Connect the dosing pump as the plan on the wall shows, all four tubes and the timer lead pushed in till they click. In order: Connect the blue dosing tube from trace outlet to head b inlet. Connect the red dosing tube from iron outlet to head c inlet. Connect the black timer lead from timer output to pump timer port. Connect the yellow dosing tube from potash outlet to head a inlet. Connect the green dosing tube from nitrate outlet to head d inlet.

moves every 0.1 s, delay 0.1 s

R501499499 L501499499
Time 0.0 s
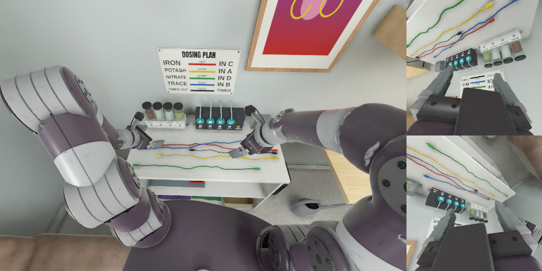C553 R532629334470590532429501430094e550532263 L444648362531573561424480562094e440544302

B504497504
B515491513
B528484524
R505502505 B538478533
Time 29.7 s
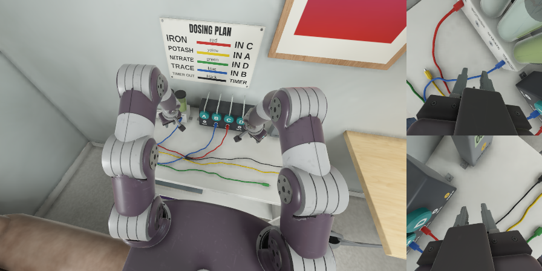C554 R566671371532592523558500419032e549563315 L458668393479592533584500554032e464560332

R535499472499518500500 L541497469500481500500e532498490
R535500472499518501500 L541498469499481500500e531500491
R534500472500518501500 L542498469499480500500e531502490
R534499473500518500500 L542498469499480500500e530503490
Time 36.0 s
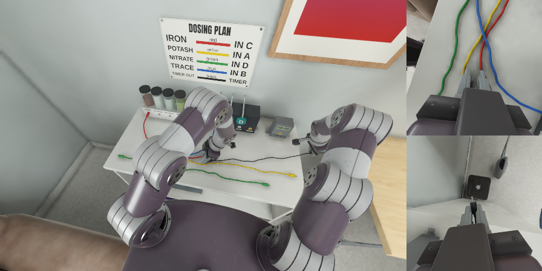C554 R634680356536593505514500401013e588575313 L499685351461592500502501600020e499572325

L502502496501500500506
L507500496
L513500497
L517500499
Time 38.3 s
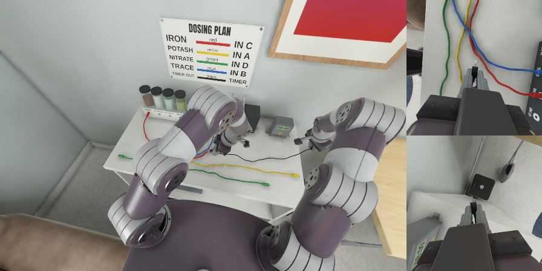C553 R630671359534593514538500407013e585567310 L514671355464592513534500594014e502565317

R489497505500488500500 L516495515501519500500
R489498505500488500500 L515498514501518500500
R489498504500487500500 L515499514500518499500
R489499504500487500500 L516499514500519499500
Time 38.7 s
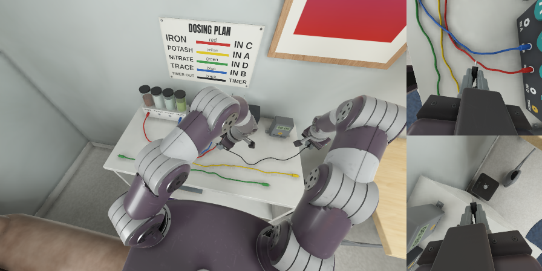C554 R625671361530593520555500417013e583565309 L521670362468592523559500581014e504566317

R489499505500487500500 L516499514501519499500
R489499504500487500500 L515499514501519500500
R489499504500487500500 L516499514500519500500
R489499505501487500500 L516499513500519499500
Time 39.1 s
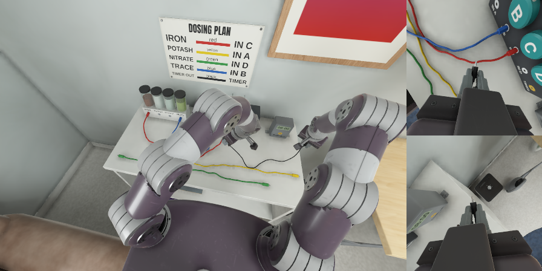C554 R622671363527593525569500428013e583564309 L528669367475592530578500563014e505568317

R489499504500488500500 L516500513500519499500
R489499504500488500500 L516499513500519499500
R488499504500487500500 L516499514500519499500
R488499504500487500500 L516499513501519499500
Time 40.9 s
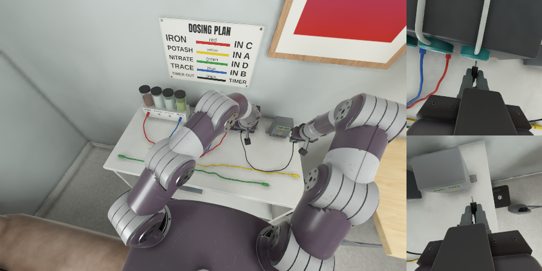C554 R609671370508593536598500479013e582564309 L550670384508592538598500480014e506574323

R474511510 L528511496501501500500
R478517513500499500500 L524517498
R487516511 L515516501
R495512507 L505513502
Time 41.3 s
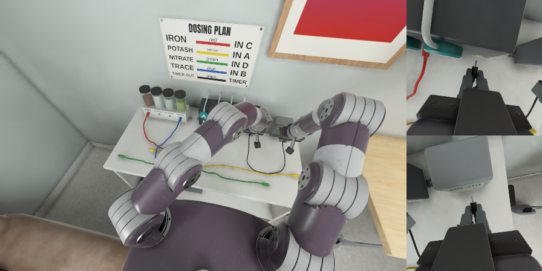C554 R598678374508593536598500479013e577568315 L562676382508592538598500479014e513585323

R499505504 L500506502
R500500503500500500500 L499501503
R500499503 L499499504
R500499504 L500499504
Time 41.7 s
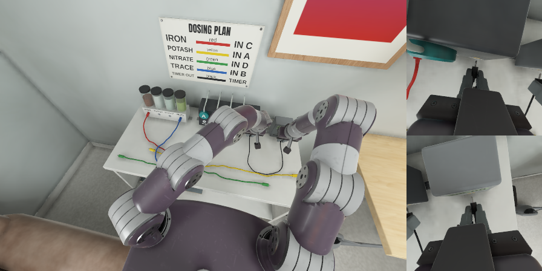C554 R599680377507593536598500479013e577571316 L562678384508592538598500479014e514587324

R500499504 L500499503
R500499503 L500499503
R500498503 L499499504
R500498504 L500499504
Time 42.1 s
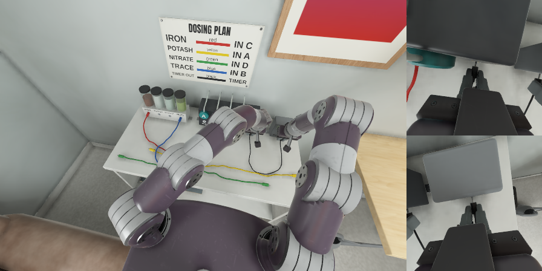C554 R599680379507593535598500479013e577572317 L563678386508592538598500479014e514589325

hold
hold
hold
R500499505 L500498505
R501499508 L501498508
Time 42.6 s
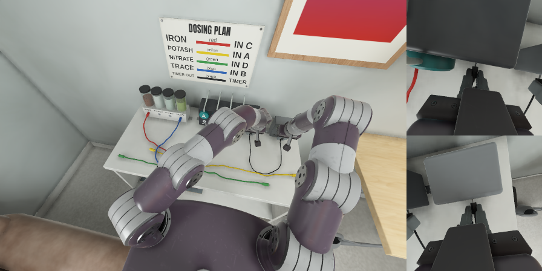C553 R599680380507593535598500479013e577572318 L563678387508592538598500479014e514590326

R501499510 L502498510
R502498511 L502498512
R502499512504500499500 L502498513504501498500
R502500513506500498500 L503499514506501498500
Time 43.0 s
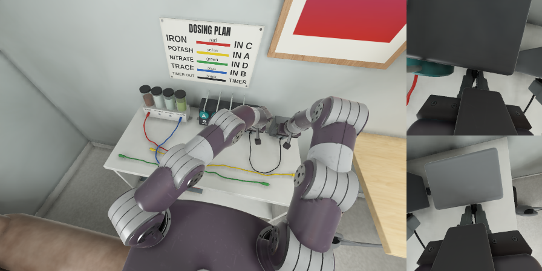C553 R600680383507594535598500480013e578574321 L563678390508593537598500479014e514593328

hold
R502499510
hold
hold
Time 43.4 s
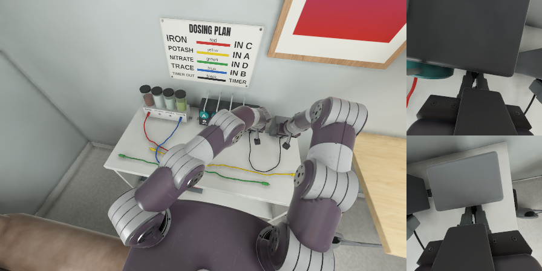C553 R600680384508593537598500480013e578574321 L564678391508592539598501479014e514593328

R500499504501500500500 L501498505501500499500
R499499500499500500500 L500498501499500499500
R499499498 L500498499
R498500498500500500515 L499498498500500500514
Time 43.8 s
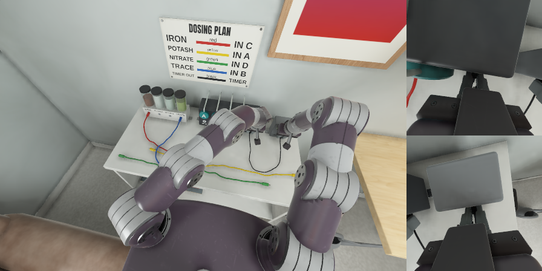C553 R600680382508593536598500480013e578573318 L563678389508592538598500478014e514591326

R498500498
L499499498
R499498498
R499497497500500500504 L498498497501500499504
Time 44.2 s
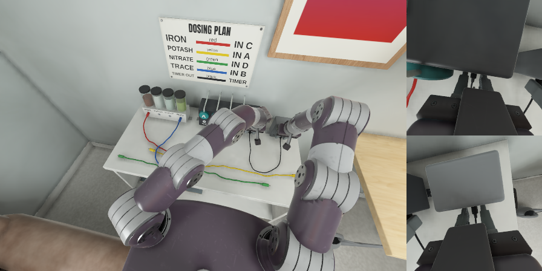C554 R599680381507593536598500480028e577573318 L563678388508592538598500479028e513591325

R497494491500501500500 L497494492501499499500
R496490485500502500500 L495490486500497500500
R496486482500506500500 L491487483500494500500
R498484483500511500500 L484485486500490500500
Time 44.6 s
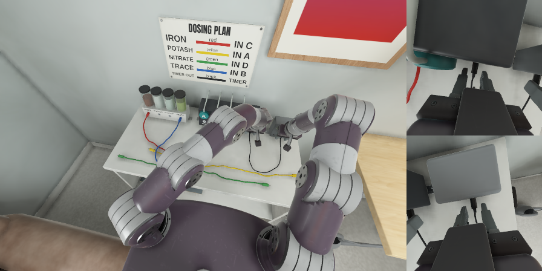C554 R599678378508593536598500478032e577570316 L562676385508592539598500481032e513587324

R501486490501513500500 L472487495499487501500
R503490496501514499500 L462491504499486501500
R504494496500514500500 L454495507499486500500
R503496494500514500500 L449497505500486500500
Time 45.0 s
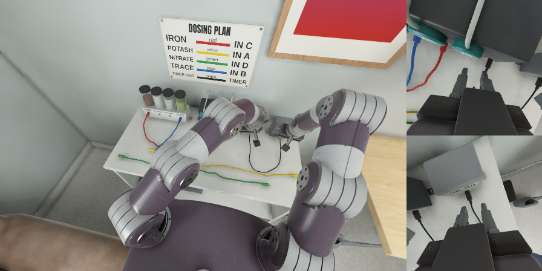C554 R600672373516592535591500458032e574563313 L549671384500592539600500501032e507576323

R502498487500514499500 L447498498500487501500
R501498481501514499500 L446498492500487501500
R501498479501514500500e497495494 L445498490500486500500e480481503
R501499478500514500500e496496494 L445499490500486500500
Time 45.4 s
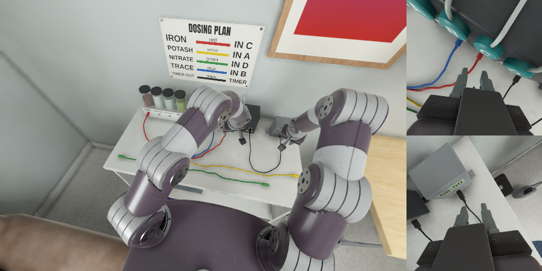C554 R601672367523592531580500440032e573561310 L526670383493592538598499521032e498567324

R501500479500515499500e495498493 L446500491499486501500
R500500479500515499500e494499492 L446500491499486501500e479487504
R500498479500514499500e497499497 L445498491500486501500e479487505
R500499478500514500500e496499491 L445499490500486501500e488495503
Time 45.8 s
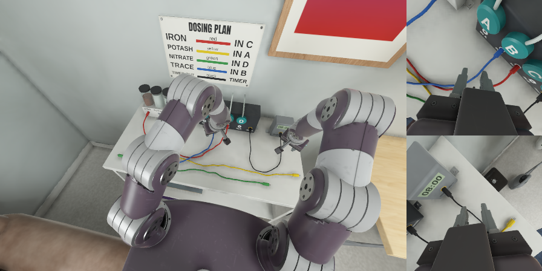C554 R602671358530592526565500424032e571559307 L503670379485592535591499540032e488560324

R501500478500514500500 L446500490500486501500
R501499478500514499500 L446499490500486500500
R500499479500514499500 L445499490499486500500
R500500479500514499500 L445500489499486501500
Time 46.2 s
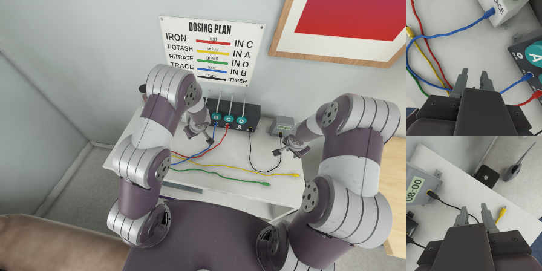C554 R603670349536591519547500412032e569559302 L479669375479592531581499559032e476556325

R501500479500514499500 L446500490500486501500
R501499479500514499500 L447499490500486501500
R501499479500514499500 L447500489500487501500
R500501479500514500500 L447501490500487501500
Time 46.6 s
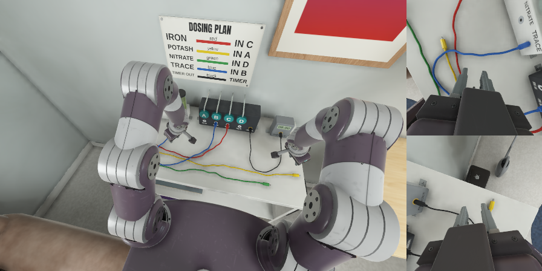C554 R604670341540591512530500404032e568558300 L459669372473593526569499572032e468555325

R500506479500514500500 L449505490500486501500
R501510481500514499500 L453509491500486500500
R501516485500514499500 L463514493500486500500
R500519489500513499500 L475517495500487501500
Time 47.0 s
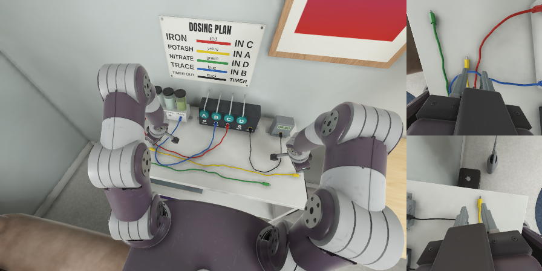C553 R604674332542591503506501400032e568561299 L435673368469593519551499586032e454558328

R500516493499511499500 L487515497500489501500
R500510497500508500500 L495510498500491501500
R500505498500505500500 L498504498500495501500
hold
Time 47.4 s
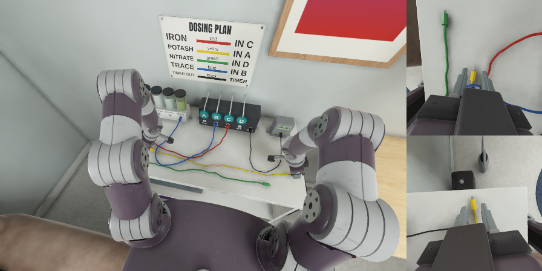C554 R604680329543590496491500400032e568566302 L430679367466593514538500593032e452562330

hold
L500500499
hold
hold
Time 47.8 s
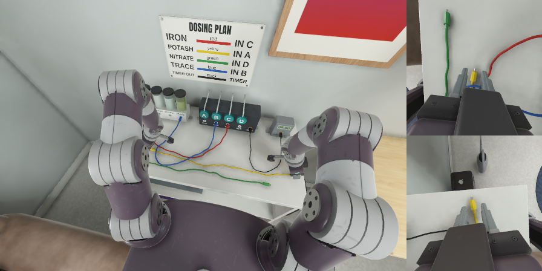C553 R604680329543590495489500401032e569566303 L430679367465593514537500593032e452563331

hold
R501500499
L501499499
hold
R500499500
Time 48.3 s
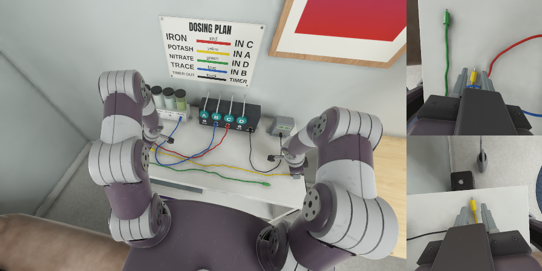C554 R604680329543590495489500401032e569566303 L430679367465593514537500593032e452563331

hold
hold
R503507500501499500500 L500507500500503500500
R506514501501498500500 L500514501500506500500
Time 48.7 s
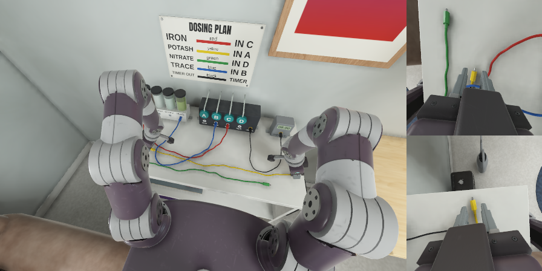C554 R604680330543590495489500401032e569566303 L430679367465593514537500593032e452563331

R505513501 L500514502
R502509499500500500496 L501509500
R500504499 L505505496500501500500
R499501499500500500471 L509502494500501500496
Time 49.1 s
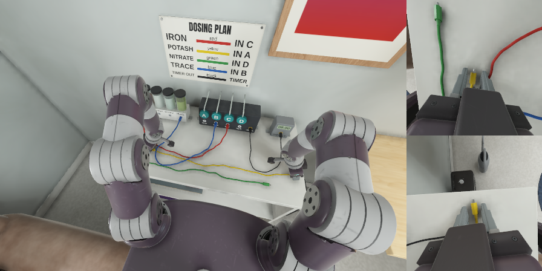C554 R606686330543590496491500400028e571571304 L431685367466593515542500591032e452568332

R500501499 L508501496
hold
hold
L501501498500500499473
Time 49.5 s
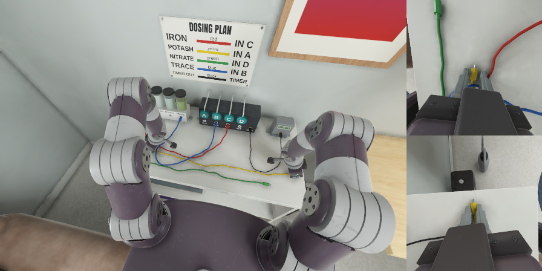C553 R606686330543590496491500400013e571571305 L433685367466593516542500591028e454568332

hold
L500501498
hold
hold
hold
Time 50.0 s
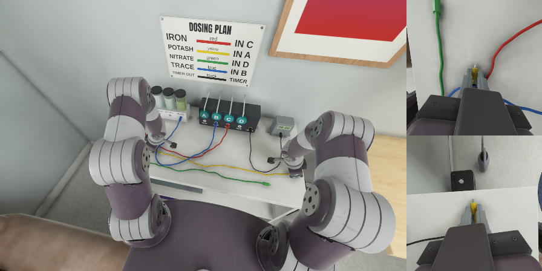C553 R606686330543590496491500400013e571571305 L433685367466593516542499591014e454568332

R500491500500498500500 L500491499500502500500
R497480502500495500500 L500480500500504500500
R487470507501491500500 L500470504500508500500
R476468513500488500500 L499468509500511500500
R466472520499486500500 L498473514500513500500
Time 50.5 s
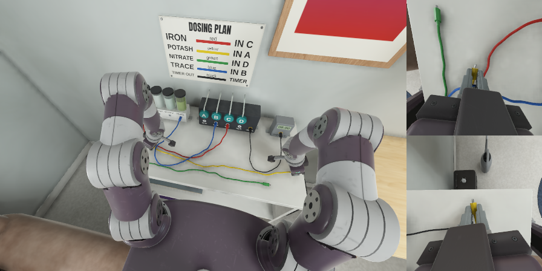C554 R603679332543590500499501400013e567565301 L433678367468593519549499587014e453561328

R459480525500485500500e476484503 L498480517499513500500e498492499
R456489527500485501500 L499489519499513500500e497495502
R456495527500486501500 L499494519501514500500
R455498527500486501500 L499498517501514500500
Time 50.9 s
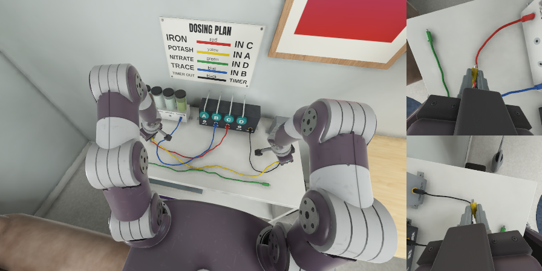C553 R587671342543590509521500402013e557559302 L433670375472593524565500576014e452557327

R455500525500485501500 L500498517500513500500
R455500526500485501500 L500499517500513500500
R455500526500485501500 L499499517501514500500
R455499527501485501500 L499499517501514500500
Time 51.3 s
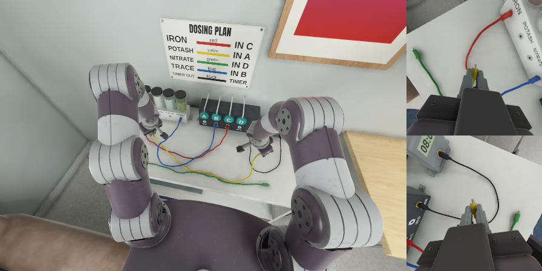C554 R565671356539590519544499410013e544561306 L433670384478593530581501558014e449558330

R455499527501485501500 L500498517501513499500
R454500527500485500500 L500498517500513499500
R454500527500485500500 L500499517500513500500
R455500526501485501500 L500499517501514500500
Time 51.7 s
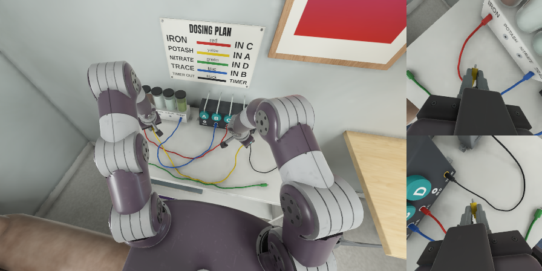C554 R547671366535590526561499421013e537564309 L432670391484593533590500543014e447559333

R455499526501485501500 L500498517500514500500
R455499526501485501500 L501498516500514500500
R455500526500485501500 L501499516501514500500
R454500526500485501500 L501500516501514500500
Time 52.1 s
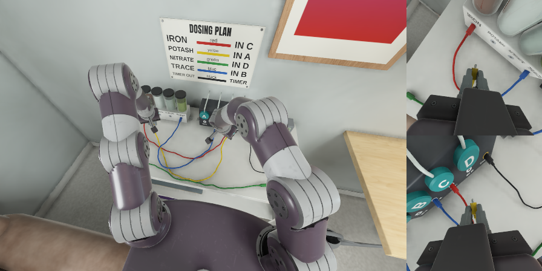C554 R525671379527590534579499438013e526571314 L432670400492593536598500521014e444563336

R455501526501485501500 L501500517501514500500
R457504526501485501500 L501503516500514500500
R460508524501485501500 L502507515500513500500
R470513521501485500500 L502512514501513500500
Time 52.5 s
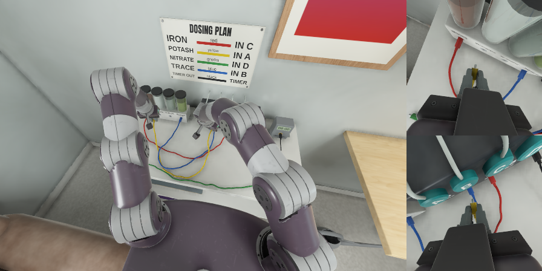C554 R505672391519590538590499457013e519581318 L433672407500593537600500500014e442569340

R479516517501485500500 L502514512501513500500
R489514510501487501500 L503512508501511500500
R497509505501491501500 L503508504501509500500
R500504501501495501500
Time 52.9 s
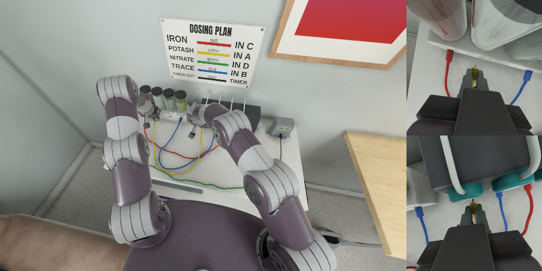C554 R498679397511590542597499476013e518588321 L434678412507593537598500482014e440576343

hold
L501499498500500500500
hold
hold
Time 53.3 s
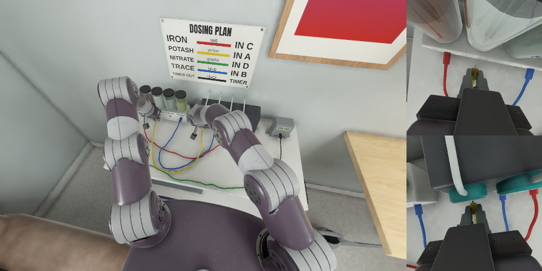C554 R497679398509590543598500479013e518588321 L434679412508593537598500480014e440576343

hold
hold
L501498498
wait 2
R502500500499500500500 L501499501
R502501502 L502500504499501500500
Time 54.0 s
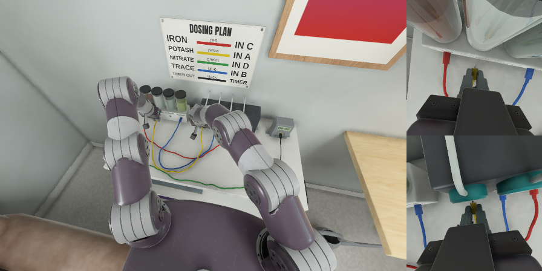C554 R497679398509590543598500479013e518588321 L434678412508593537598500480014e440576343

R502500504 L502500505
R503499505500499500500 L502498506
R503499507 L502498507
R503499508 L503498508
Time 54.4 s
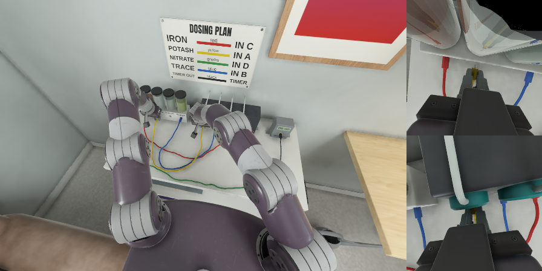C554 R498680400509591541598500480013e519591323 L434679415508593536598500479014e441579344

R503498512 L503498511501500500500
R504498516 L504499515
R504498518 L504498516
R503498517 L503498517
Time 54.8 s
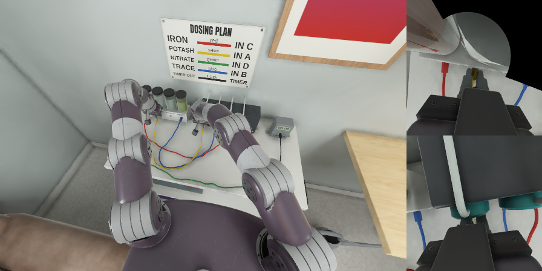C553 R499680405509591539598499480013e520596327 L436678420508593535598499479014e442583348

R503498516 L503498513
hold
hold
R501498507 L502499506
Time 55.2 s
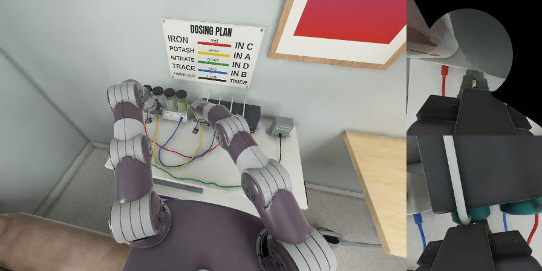C553 R500680406509592539598499480013e520597328 L436678421508594534598499479014e442584350

R500499500 L500499500
R500499498 L500499498
R500499497501500500515 L501499498501500500515
L501499498
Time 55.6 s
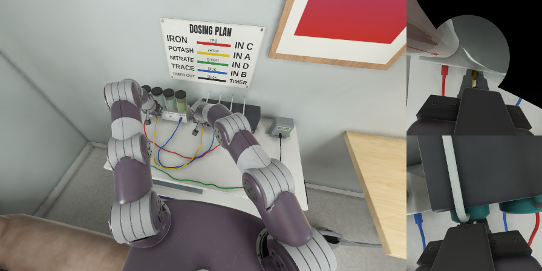C554 R499680403509591541598500480013e519593324 L435679418508593536598500479014e441581346

hold
hold
R500497496501500500504 L500497497500500500504
R499493491501501500500 L499494491500499500500
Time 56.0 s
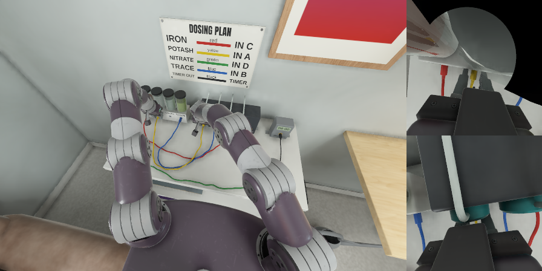C554 R498680402509591541598500480032e519592323 L435679418508593536598500479033e441580345

R499489485500503500500 L497490485500497500500
R502486481500508500500 L496485483500492500500
R507484481500514500500 L494484484500487500500
R519486485499517500500 L493487491500485501500
